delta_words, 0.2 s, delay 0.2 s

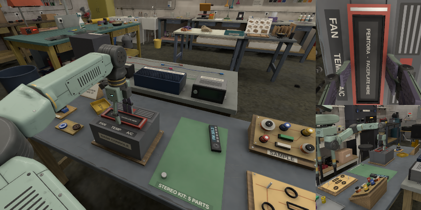R -145 392 484, 1 100 -1, 41 0 91, 60. Base. Camera 544, 0 58 82, 100 0 0

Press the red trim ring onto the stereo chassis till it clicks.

R down 18 close 10 B500500500
